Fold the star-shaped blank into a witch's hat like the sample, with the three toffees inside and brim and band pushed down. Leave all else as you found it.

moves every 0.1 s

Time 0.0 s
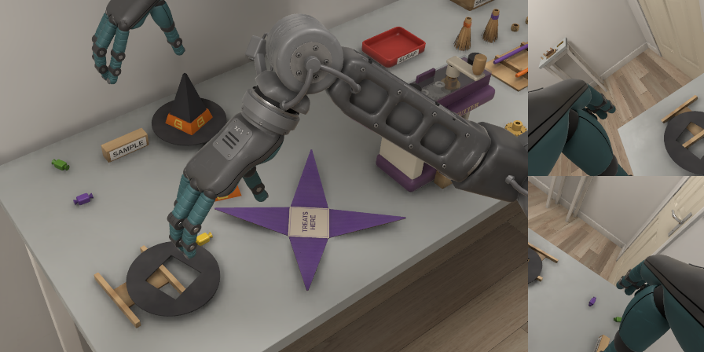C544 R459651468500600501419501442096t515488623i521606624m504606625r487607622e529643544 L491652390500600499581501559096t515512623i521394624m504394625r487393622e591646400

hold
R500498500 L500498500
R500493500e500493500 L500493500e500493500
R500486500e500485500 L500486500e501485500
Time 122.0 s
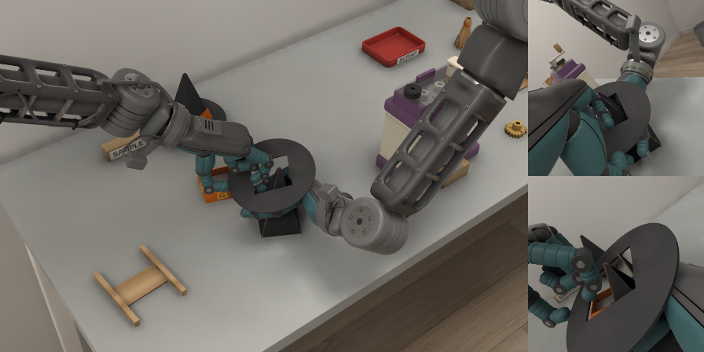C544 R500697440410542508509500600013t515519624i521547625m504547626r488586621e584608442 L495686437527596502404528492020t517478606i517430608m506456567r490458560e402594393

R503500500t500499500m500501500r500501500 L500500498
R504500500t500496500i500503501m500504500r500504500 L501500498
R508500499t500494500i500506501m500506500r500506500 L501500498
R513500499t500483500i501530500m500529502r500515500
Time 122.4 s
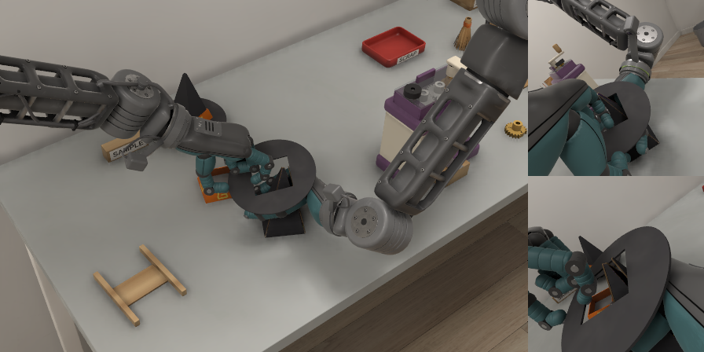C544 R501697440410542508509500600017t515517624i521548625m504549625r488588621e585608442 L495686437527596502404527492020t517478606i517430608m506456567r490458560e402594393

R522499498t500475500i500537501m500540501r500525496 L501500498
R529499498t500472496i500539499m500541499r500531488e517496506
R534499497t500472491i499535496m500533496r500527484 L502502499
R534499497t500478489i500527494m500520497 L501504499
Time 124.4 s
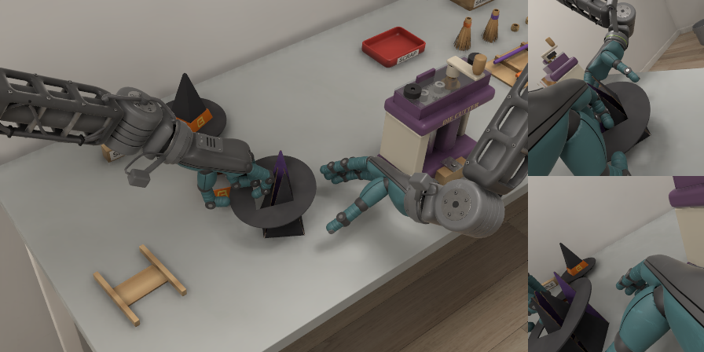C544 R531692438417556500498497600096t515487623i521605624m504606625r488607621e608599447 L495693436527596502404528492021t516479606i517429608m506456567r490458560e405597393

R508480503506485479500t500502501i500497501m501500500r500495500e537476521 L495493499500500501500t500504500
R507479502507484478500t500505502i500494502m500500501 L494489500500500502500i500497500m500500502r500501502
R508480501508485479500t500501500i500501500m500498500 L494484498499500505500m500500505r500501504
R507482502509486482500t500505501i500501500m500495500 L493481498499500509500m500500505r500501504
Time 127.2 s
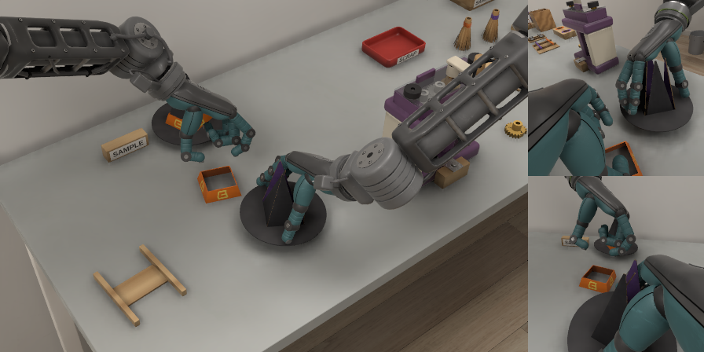C544 R510695435451587495469488595096t515491624i521603625m504603626r488603621e604600442 L485689454511591460403501475026t516482606i517425608m506456574r490459566e408600410

R502511499 L498506508495498499500
R504506500 L498505507496498500500
R509498500 L498503504
R516488501
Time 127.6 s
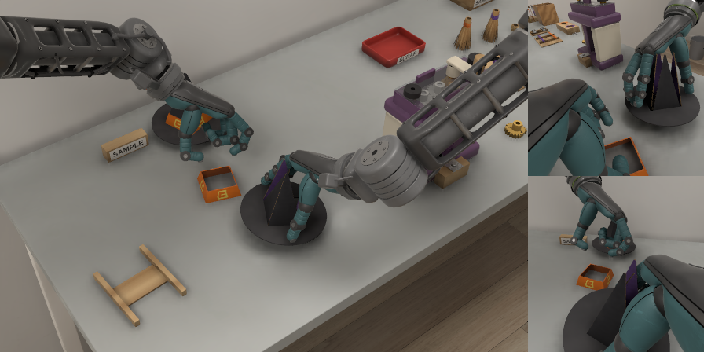C544 R512694435452587494469489595096t515491624i521603625m504603626r488603621e606599443 L484690457512589457404500473026t516482606i517425608m506456574r490459566e410601413

R528481502
R541478504
R548479505e535475521
R547480504
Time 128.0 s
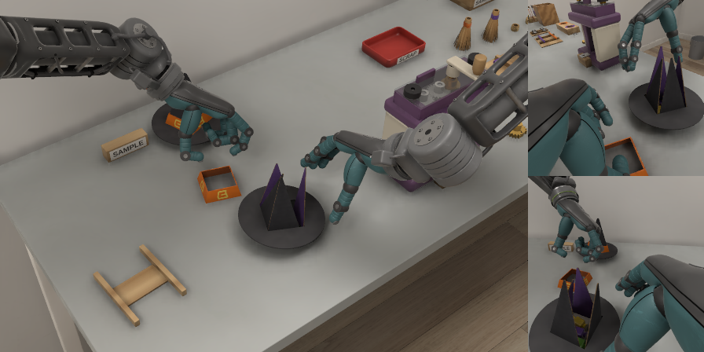C544 R529685437450586494469489595096t515491624i521603625m504603626r488603621e619591448 L484690457512589457404500473026t516482606i517425608m506456574r490459566e410601413

R537484503
R526489502
R512494501
R504498500
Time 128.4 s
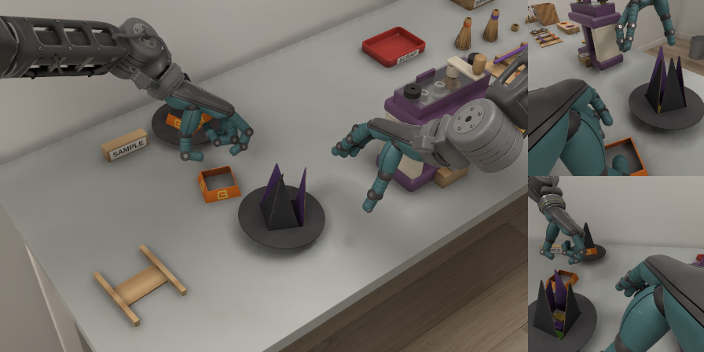C544 R539681437450586494470489595096t515491624i521603625m504603626r488603621e627584453 L484690457512589457404500473026t516482606i517425608m506456574r490459566e410601413

hold
hold
hold
Lt500501504i499496506m500500504
Lt502508512i501487514m499495522
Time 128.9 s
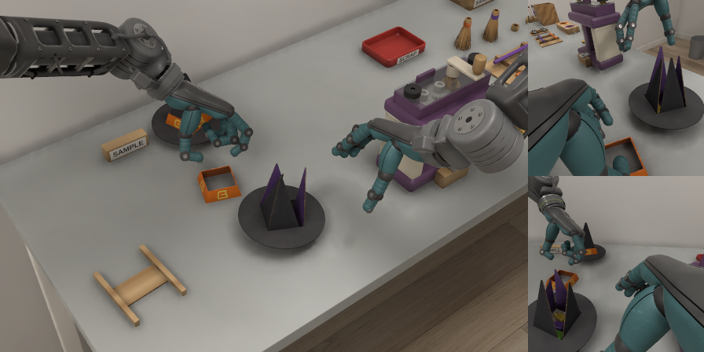C544 R539681437450586494470489595096t515491624i521603625m504603626r488603621e627584453 L484690457512589457404500473027t516482607i516424609m506456575r490459566e410601413

Lt500519517i503477516m498472544
Lt498526512i506477510m499449544
Lt498521504i506485502m500445526
Lt499510499m502467506
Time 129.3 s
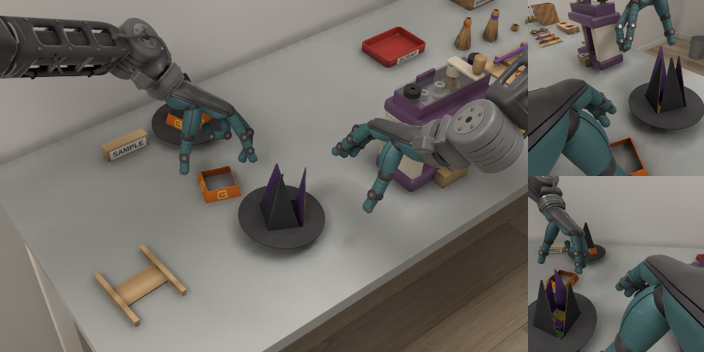C544 R539681437450586494470489595096t515491624i521603625m504603626r488603621e627584453 L484690457512589457404500473095t516510624i522396625m505404626r490459566e410601413

Lt499504499i502498500m502483500
hold
hold
L500503500t500484501i500515501m500511500
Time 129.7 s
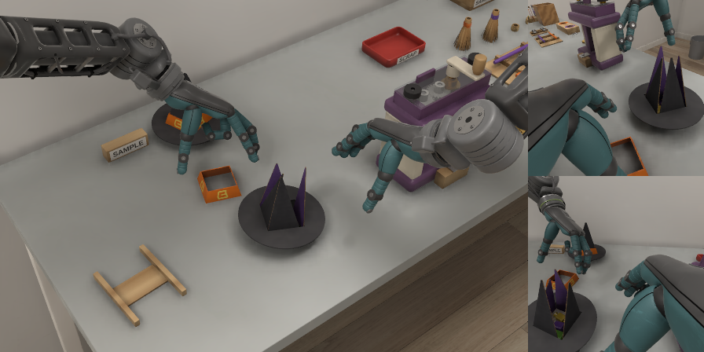C544 R539681437450586494470489595096t515491624i521603625m504603626r488603621e627584453 L484690457512589457404500473096t515511623i523395625m507394626r490459566e410601413

L499507500
L499511500500499500500t500486501i500512500m500511500
L499514500t500488500i500511500m500511500
L499515499t500487500i500512500m500512500
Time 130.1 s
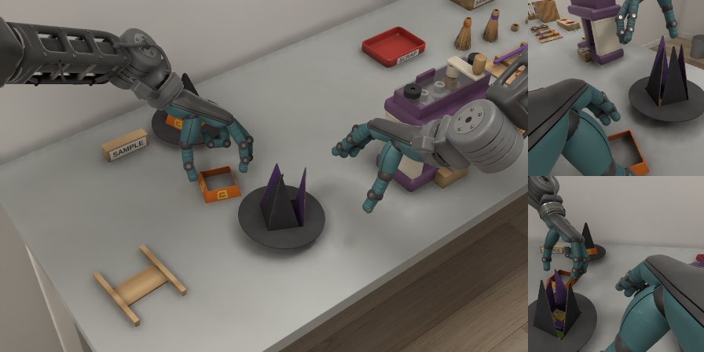C544 R539681437450586494470489595096t515491624i521603625m504603626r488603621e627584453 L484696456512589457404500472064t515491625i523415626m506410626r490459566e412602414

L499514499t500488500i500512500m500512500
L499513500t500491500i500510500m500512500
L500511501t500498500i500505500m500507500
L499508500500499500500t500501500i500501500m500500499
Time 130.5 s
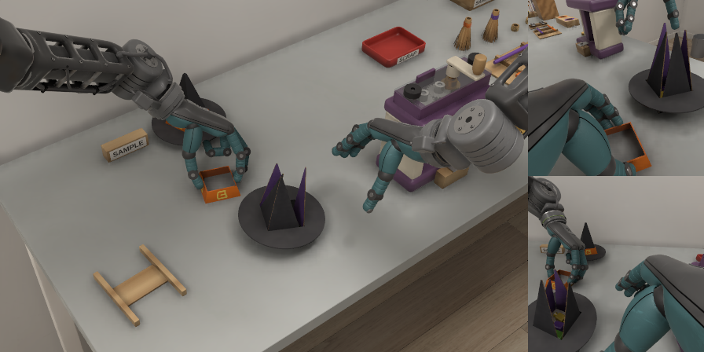C544 R539681437450586494470489595096t515491624i521603625m504603626r488603621e627584453 L484700457513589457404500472049t516485625i524422626m507420626r490459566e415604415

L499506499t499494499i500503499m500500499r500500499
R499500500 Lt499491499m500501499r500500497
hold
Lt500492499i499504500m499503500r500500497
Lr500500497
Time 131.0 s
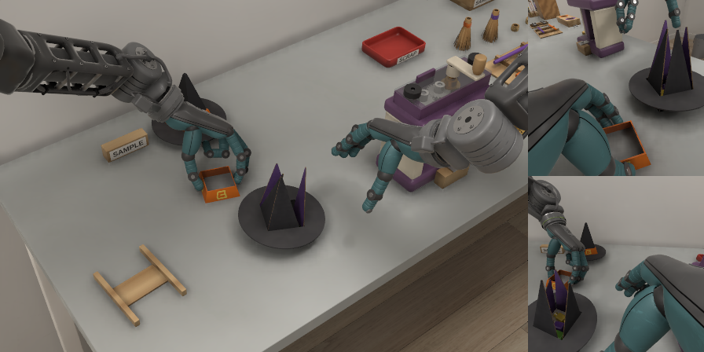C544 R539681437450586494470489595096t515491624i521603625m504603626r488603621e626584453 L484701457513589457404500471049t515485624i524422625m507419625r490459563e415604415

hold
Lt500493499r500500497
hold
hold
L499499499i500505499r500499498
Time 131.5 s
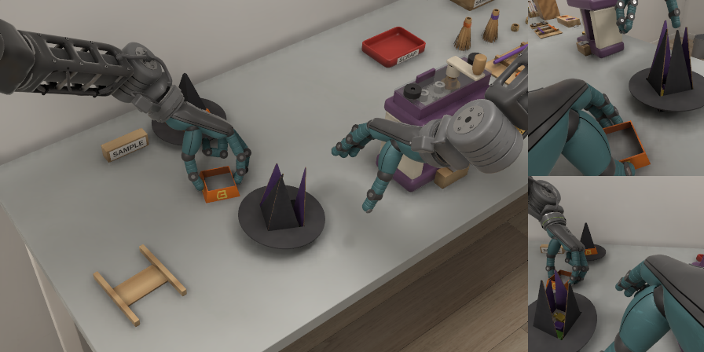C544 R539681437450586494470489595096t515491624i521603625m504603626r488603621e626584453 L484701457514589457404501471049t515485624i524422625m507420625r490459559e415604415

L499493499
L502483498
L505473497500501500500
L510464493
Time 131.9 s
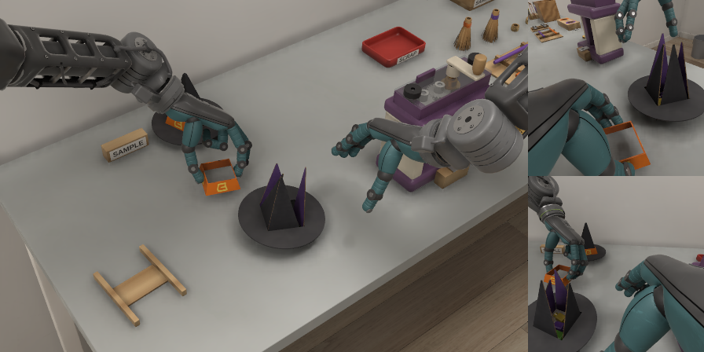C544 R539681437450586494470489595096t515491624i521603625m504603626r488603621e627584453 L485694456513589457404500472048t515485624i524423625m506420625r490458557e412602413

L515458489
L520455485499501500500
L524456482
L528460480500502500500
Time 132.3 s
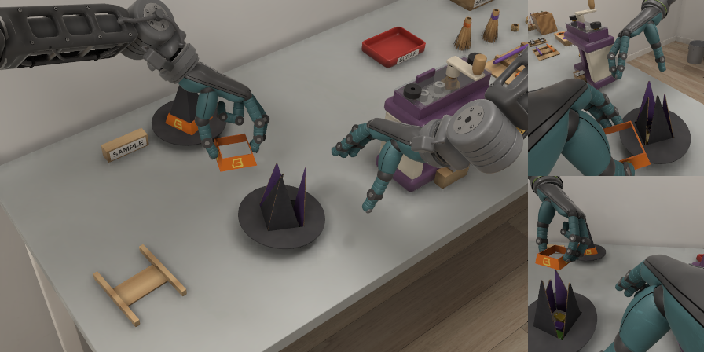C544 R539681437450586494470489595096t515491624i521603625m504603626r488603621e627584453 L493675450512589456404500473048t515485624i524423625m506420625r490458557e405599408

L532467477
L535479475499502500500
L535490475
L528499480500501499500
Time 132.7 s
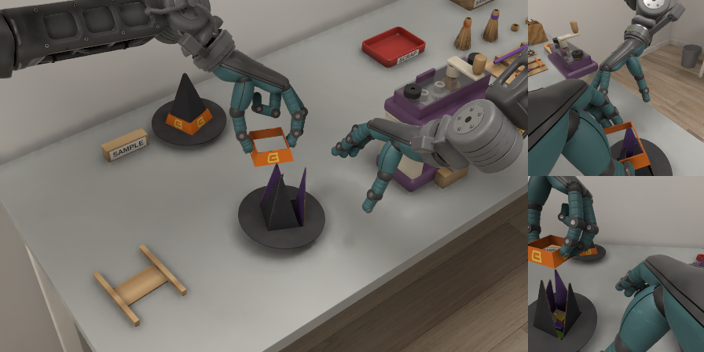C544 R538681437450586494470489595096t515491624i521603625m504603626r488603621e626584453 L505666441511589456403499475048t515485624i524423625m506420625r490458557e409601406

L518504487
L509504494500501500500
hold
hold
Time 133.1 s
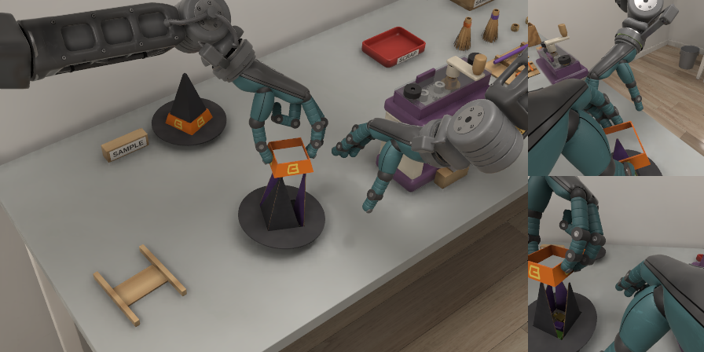C544 R539681437450586494470489595096t515491624i521603625m504603626r488603621e627584453 L512667436511589456403500476048t515485624i524423625m506420625r490458557e412602405

hold
L500505500e499499503
L500510500
L500517500
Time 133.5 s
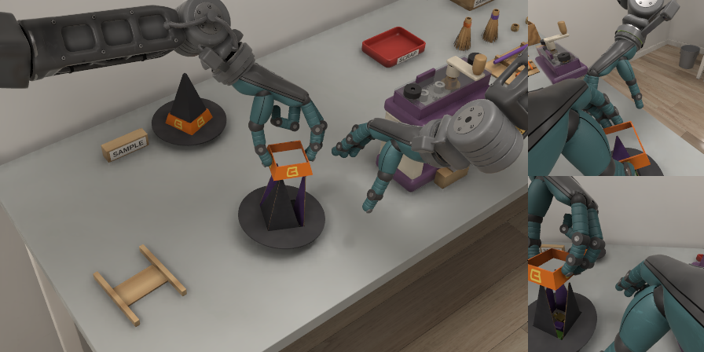C544 R539681437450586494470489595096t515491624i521603625m504603626r488603621e626584453 L512669436511589456403500476048t515485624i524423625m506420625r490458557e412602406

L500522499500499500500
L499525499
L497525499
L496525499
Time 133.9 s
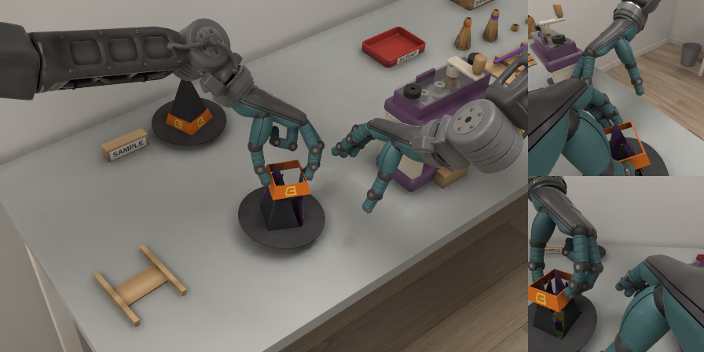C544 R539681437450586494470489595096t515491624i521603625m504603626r488603621e626584453 L511679436511589456403500475048t515485624i524423625m506420625r490458557e415604405

L496524498
L495523498
L495521498
L496518498
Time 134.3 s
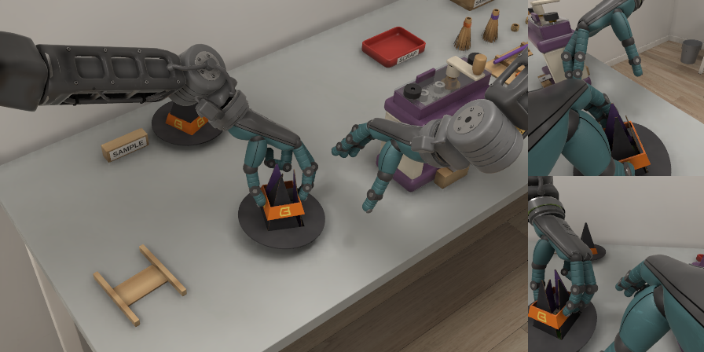C544 R539681437450586494470489595096t515491624i521603625m504603626r488603621e626584453 L509689435511589456403500475048t515485624i524423625m506420625r490458557e417605406

L497515498
L498513499
L498511500t502493500i499504500m500502500r500499500
L499509500
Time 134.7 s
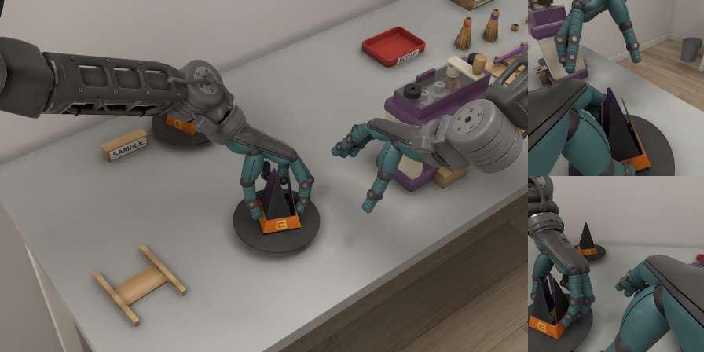C544 R539681437450586494470489595096t515491624i521603625m504603626r488603621e626584453 L508695434511589456403500475050t515486624i524422625m506420625r490458557e419606406

L500508500
L500507499
L500506500
L499505500
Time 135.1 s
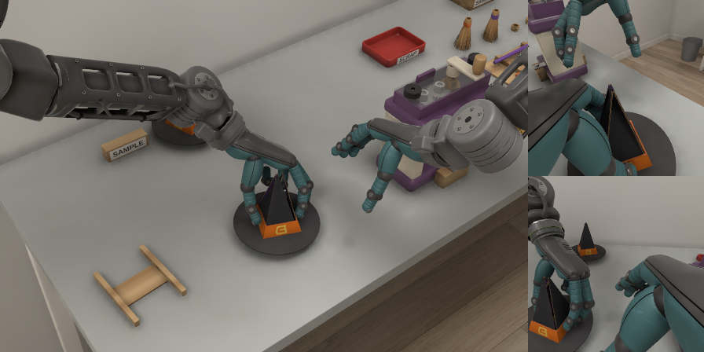C544 R538681437450586494470489595096t515491624i521603625m504603626r488603621e626584453 L508697434511589456403500475051t517487625i524422625m507420625r490457557e420606406

L499505499t499492499m500501500
L499505499
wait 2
L499503499t499496500i500502500
L499501499t500500501i500500501m500500501
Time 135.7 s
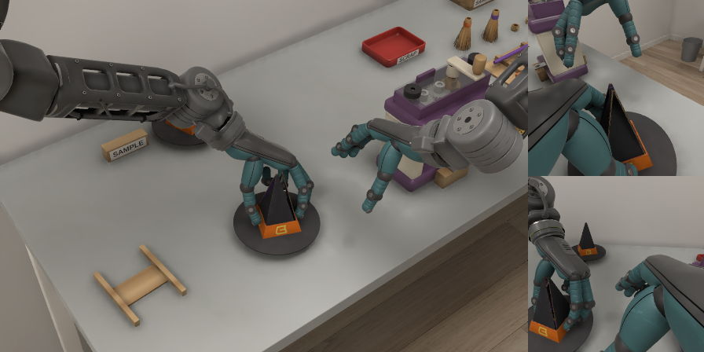C544 R538681437450586494470489595096t515491624i521603625m504603626r488603621e626584453 L508697434511589456403500475052t517488624i524422626m507420624r490457557e420607406

Lt500502500i500498500m500498500
L499501499t500504500i500496500m500496500
L499499499t500510499i500487499m500489500r500501502e496499502
L500496499t499521499i500477499m499474500r500501505
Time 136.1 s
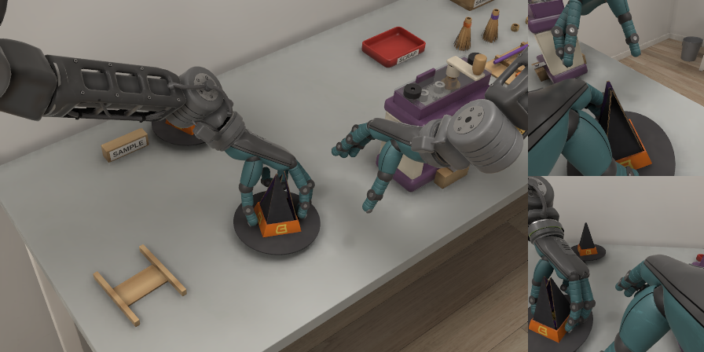C544 R539681437450586494470489595096t515491624i521603625m504603626r488603621e627584453 L508697434511589456403500475068t517495625i524412626m507412625r490458558e420606407

Lt499520498i500478498m499471499r500501505
Lt499513498m499485499r500501505
Lm500498500r500501504
Li500499500r500501503
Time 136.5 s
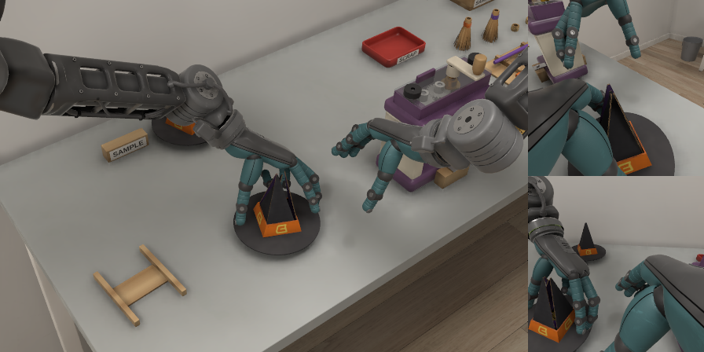C544 R539681437450586494470489595096t515491624i521603625m504603626r488603621e627584453 L508696434511589456403500475096t516512623i524394624m507392625r490460565e419606407

Lm500502501
L499496502
L499490504
L497482509
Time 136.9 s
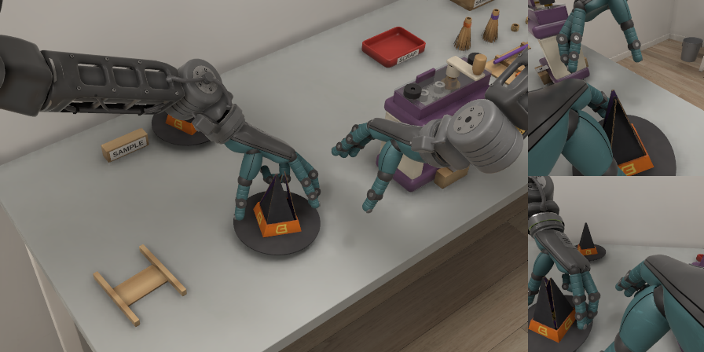C544 R539681437450586494470489595096t515491624i521603625m504603626r488603621e627584453 L508693435511589456403500475096t516512623i524394624m507393625r490460566e418606407

L496474515
L493468523
L492466530
L492467533
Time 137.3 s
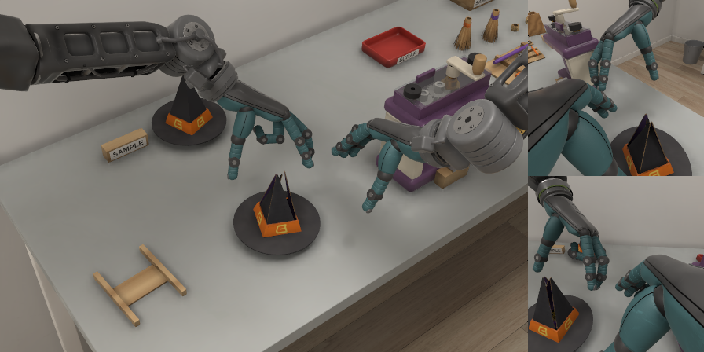C544 R539681437450586494470489595096t515491624i521603625m504603626r488603621e627584453 L505680446511589456403500475096t516512623i524394624m507393625r490460566e413603410

L492468533
L494475526
L495483517
L498492508
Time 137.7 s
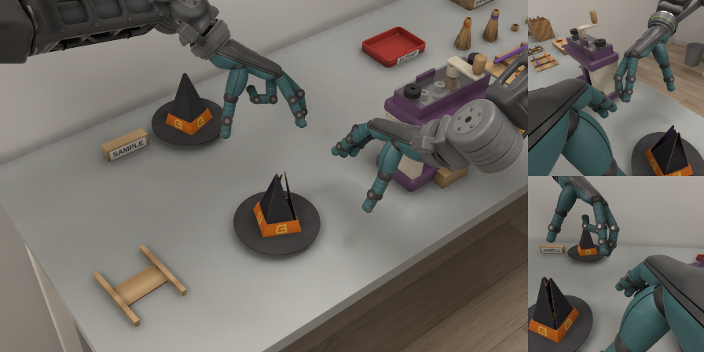C544 R539681437450586494470489595096t515491624i521603625m504603626r488603621e627584453 L503670456511589456403500475096t516512623i524394624m507393625r490460566e411602415

L499497503
hold
hold
hold
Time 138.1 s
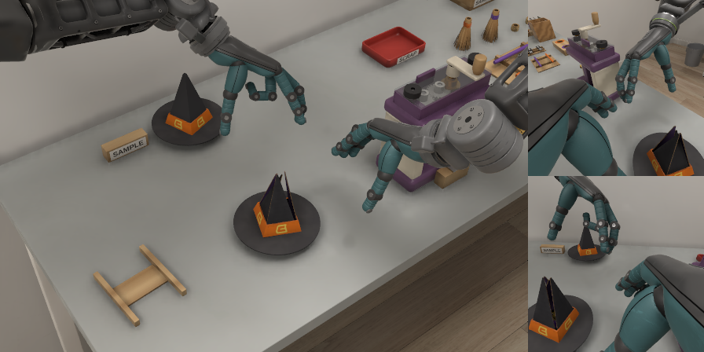C544 R539681437450586494470489595096t515491624i521603625m504603626r488603621e627584453 L503670456511589456403500475096t516512623i524394624m507393625r490460566e411602416

hold
hold
hold
hold
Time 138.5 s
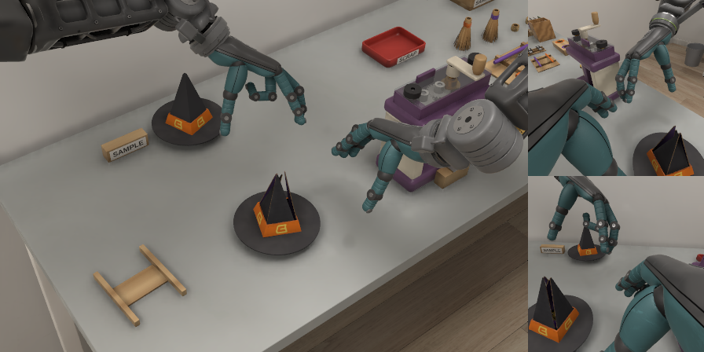C544 R539681437450586494470489595096t515491624i521603625m504603626r488603621e627584453 L503670456511589456403500475096t516512623i524394624m507393625r490460566e411602416

hold
hold
hold
hold
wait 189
done
